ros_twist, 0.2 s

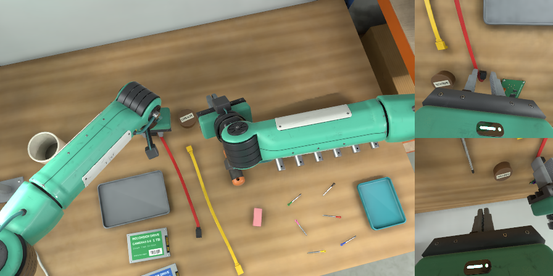R 684 -81 121, 75 0 -66, 1 100 1, 3. L 687 84 22, 0 1 -100, 27 96 1, 30. Camera 394 39 898, 25 -9 -96, -34 -94 0

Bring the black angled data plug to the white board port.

right_twist: {linear: {x: 0.000, y: 0.000, z: 0.000}, angular: {x: 0.00, y: 0.00, z: 0.00}}
right_gripper: {position: 0.006}
left_twist: {linear: {x: -0.001, y: -0.004, z: 0.000}, angular: {x: 0.00, y: 0.00, z: 0.00}}
left_gripper: {position: 0.000}
